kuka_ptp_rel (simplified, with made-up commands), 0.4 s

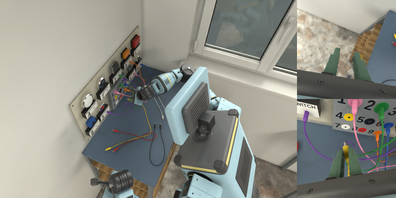R joints 138 35 -93 103 64 -83 46, 637 -168 185, 65 -9 -76, 26 -90 34, 11. L joints 131 72 -52 114 90 -115 48, 450 416 294, 41 9 -91, 18 -98 -1, 28. Torso joints 313. Base. Camera 177 586 1279, 25 -57 -78, -91 -42 1

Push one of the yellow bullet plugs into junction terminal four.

R: PTP_REL {A1 -3.13, A2 -10.87, A3 -3.84, A4 -19.31, A5 -3.68, A6 -0.45, A7 4.12}
R: GRIP(0.2)
L: PTP_REL {A1 0.36, A2 -0.13, A3 0.19, A4 -0.08, A5 0.16, A6 -0.37, A7 0.06}
SET_torso({t1 -2.0})
